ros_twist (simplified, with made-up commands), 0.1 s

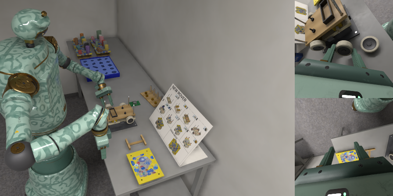R 376 -366 223, 1 0 -100, -26 97 0, 62. L 392 168 58, 31 -66 -68, -78 22 -58, 50. Base. Camera 447 -1028 1008, 14 79 -59, 99 -13 6

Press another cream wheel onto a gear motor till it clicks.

right_twist: {linear: {x: 0.000, y: 0.000, z: 0.000}, angular: {x: 0.00, y: 0.00, z: 0.00}}
right_gripper: {position: 0.062}
left_twist: {linear: {x: -0.010, y: -0.028, z: 0.019}, angular: {x: -1.16, y: 0.97, z: 0.62}}
left_gripper: {position: 0.038}
cmd_vel: {linear: {x: 0.000, y: 0.000}, angular: {z: 0.00}}
